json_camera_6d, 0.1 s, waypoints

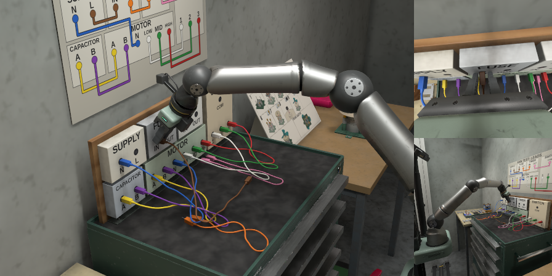R -125 -2 1384, -47 61 64, 53 -38 76, 22. Camera 1732, -3 -90 -43
{"arm": {"position": [-0.125, -0.002, 1.384], "rotation": [-0.707, -0.691, 0.149, 0.532, -0.381, 0.756], "gripper": 0.022}}

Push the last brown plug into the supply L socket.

{"arm": {"position": [-0.116, -0.017, 1.371], "rotation": [-0.706, -0.693, 0.147, 0.531, -0.380, 0.757], "gripper": 0.022}}
